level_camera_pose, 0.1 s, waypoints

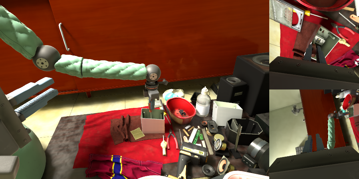R -181 150 275, 46 0 89, 0 100 0, 14. L 36 598 776, -6 100 -1, 21 0 -98, 16. Camera 749, -5 52 85, 99 10 0
R455538319546500589500600500014 L509650444494600499521500402016

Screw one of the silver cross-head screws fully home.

R455538319546500589499600500014 L510652444494600499520500402006
